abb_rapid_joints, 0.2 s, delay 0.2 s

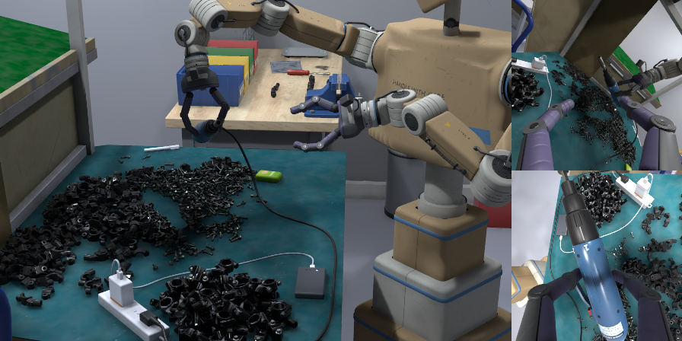R joints 119 26 -124 43 -74 54 156, 542 -307 296, 14 43 -89, 74 -65 -19, 40, tips 0 -27 145, 0 29 146. L joints 62 18 -56 120 -37 -52 -141, 461 -63 343, 66 -72 -22, -40 -59 70, 70, tips 0 44 146, 0 -43 146. Torso joints 475. Camera 1567 1194 877, -58 -74 -36, -79 62 -1
T_ROB_R: MoveAbsJ [118.5,26.3,-123.9,43.1,-74.3,53.7,156.0], vmax, fine, tool0;
T_ROB_R: g_MoveTo 39.7;
T_ROB_R: Set_thumb [0.0,-27.4,145.3];
T_ROB_R: Set_index [0.0,28.9,146.2];
T_ROB_L: MoveAbsJ [61.6,17.8,-56.5,120.1,-37.0,-51.7,-140.6], vmax, fine, tool0;
T_ROB_L: g_MoveTo 69.7;
T_ROB_L: Set_thumb [0.0,43.7,146.1];
T_ROB_L: Set_index [0.0,-42.5,146.3];
Set_torso [475.1];

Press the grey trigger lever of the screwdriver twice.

T_ROB_R: MoveAbsJ [120.8,18.2,-128.6,37.7,-74.4,63.3,160.9], vmax, fine, tool0;
T_ROB_R: g_MoveTo 25.3;
T_ROB_R: Set_thumb [0.0,4.0,132.2];
T_ROB_R: Set_index [0.0,-15.4,124.3];
T_ROB_L: MoveAbsJ [69.1,3.2,-84.0,106.0,2.5,-59.3,-156.2], vmax, fine, tool0;
T_ROB_L: g_MoveTo 69.9;
T_ROB_L: Set_thumb [0.0,43.7,145.4];
T_ROB_L: Set_index [0.0,-43.2,146.0];
